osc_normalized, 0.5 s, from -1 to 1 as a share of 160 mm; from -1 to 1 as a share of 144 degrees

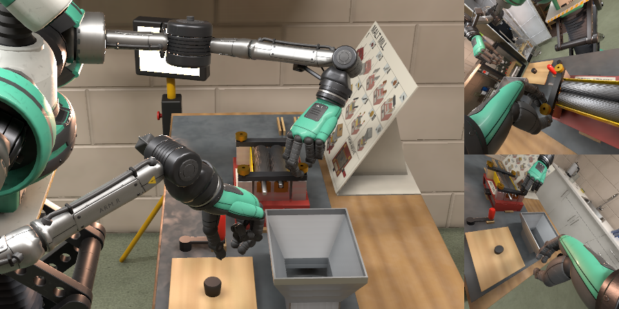R 415 -269 203, 0 0 -100, 82 57 0, 18, tips 15 31 124, 23 63 125, 6 64 125, -10 40 66, -21 39 60. L 572 67 148, 0 -1 -100, 71 70 -1, 27, tips 19 -25 124, 24 -66 125, 6 -68 124, -10 -42 56, -22 -41 51. Base. Camera 386 -1152 858, 3 87 -49, 100 -4 0

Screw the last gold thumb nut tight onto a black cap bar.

[0.000, 0.000, 0.000, 0.000, 0.000, 0.000, 0.62, 0.000, 0.000, 0.000, 0.000, 0.000, 0.000, 0.000, 0.000, 0.000, 0.000, 0.000, 0.000, 0.000, 0.000, 0.000, 0.001, 0.004, 0.003, 0.002, 0.004, 0.279, 0.37, -0.015, 0.005, -0.001, 0.000, -0.016, 0.006, 0.007, -0.013, 0.005, 0.002, 0.013, 0.050, -0.004, 0.012, 0.040, 0.000, 0.000, 0.000]
